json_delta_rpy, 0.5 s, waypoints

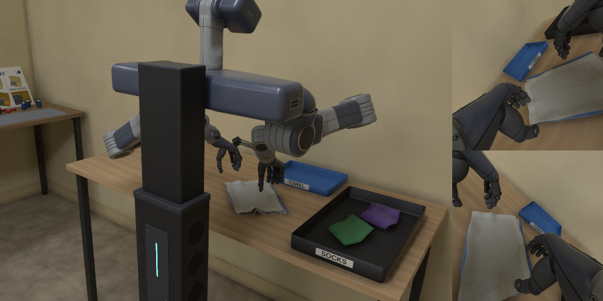R 385 17 92, 2 4 -100, 99 13 2, 65, tips 15 7 124, 21 87 125, 4 86 125, -13 87 122, -28 89 109. L 423 209 93, 1 -5 -100, -88 47 -3, 51, tips 15 -14 125, 21 -80 125, 4 -80 126, -12 -81 121, -27 -83 110. Base. Camera -788 -641 661, 77 55 -32, 59 -81 3

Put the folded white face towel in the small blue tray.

{"right": {"position": {"x": 43.5, "y": -7.5, "z": 1.6}, "rotation": {"roll": 1.3, "pitch": 0.1, "yaw": 21.2}, "thumb": {"thumb_x": 0.1, "thumb_y": 0.0, "thumb_z": 0.0}, "index": {"index_x": 0.0, "index_y": 0.2, "index_z": 0.0}, "middle": {"middle_x": 0.0, "middle_y": 0.2, "middle_z": 0.0}, "ring": {"ring_x": 0.0, "ring_y": 0.2, "ring_z": 0.0}, "little": {"little_x": 0.1, "little_y": 0.0, "little_z": 0.2}}, "left": {"position": {"x": -20.4, "y": -16.6, "z": 0.0}, "rotation": {"roll": -1.3, "pitch": 0.5, "yaw": 20.8}, "thumb": {"thumb_x": 0.1, "thumb_y": 0.3, "thumb_z": 0.0}, "index": {"index_x": 0.0, "index_y": -0.2, "index_z": 0.0}, "middle": {"middle_x": 0.1, "middle_y": 0.6, "middle_z": 0.0}, "ring": {"ring_x": 0.0, "ring_y": -0.2, "ring_z": 0.0}, "little": {"little_x": 0.1, "little_y": -0.2, "little_z": 0.0}}}
